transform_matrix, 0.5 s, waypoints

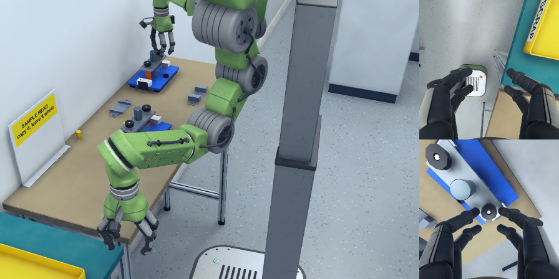R 467 -511 981, 0 0 -100, 70 -71 0, 32, tips 18 -24 147, 18 24 147, -18 23 146, -18 -23 147. L 223 504 986, 0 0 -100, 100 6 0, 60, tips 18 38 147, 18 -38 147, -18 -38 147, -18 38 147. Base. Camera -123 1251 1836, 18 -80 -57, -97 -23 2
right matrix: 0.710 0.704 0.000 0.467 0.704 -0.710 -0.002 -0.511 -0.001 0.001 -1.000 0.981; gripper: 0.032; thumb: 0.018 -0.024 0.147; index: 0.018 0.024 0.147; middle: -0.018 0.023 0.146; ring: -0.018 -0.023 0.147
left matrix: -0.061 0.998 0.000 0.223 0.998 0.061 0.001 0.504 0.001 0.000 -1.000 0.986; gripper: 0.060; thumb: 0.018 0.038 0.147; index: 0.018 -0.038 0.147; middle: -0.018 -0.038 0.147; ring: -0.018 0.038 0.147
base: 0.000 0.000 0.000

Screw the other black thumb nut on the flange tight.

right matrix: -0.360 0.933 0.000 0.486 0.933 0.360 0.003 -0.514 0.003 0.001 -1.000 0.981; gripper: 0.031; thumb: 0.018 -0.023 0.147; index: 0.018 0.023 0.147
